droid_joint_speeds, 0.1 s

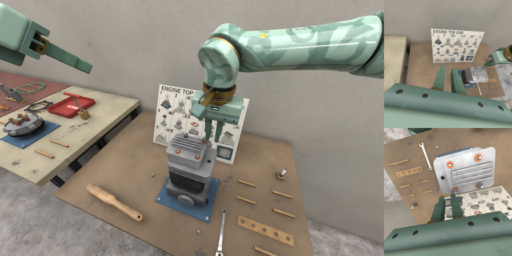R joints 125 21 -103 100 -99 99 -116, 467 -57 286, 0 0 -100, 34 94 0, 15. L joints 109 64 -56 117 -114 99 -8, 495 233 467, 58 -41 -71, -57 -82 0, 15. Torso joints 265. Base. Head 0 41. Camera 182 0 567, 75 0 -66, 0 -100 0

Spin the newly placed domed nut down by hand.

[0.02, 0.03, 0.02, 0.11, 0.00, 0.00, 0.07, 0.86, -0.01, 0.03, 0.01, 0.01, 0.02, -0.01, -0.01, 0.86, 0.000, 0.000, 0.000, 0.00, 0.00, 0.00]
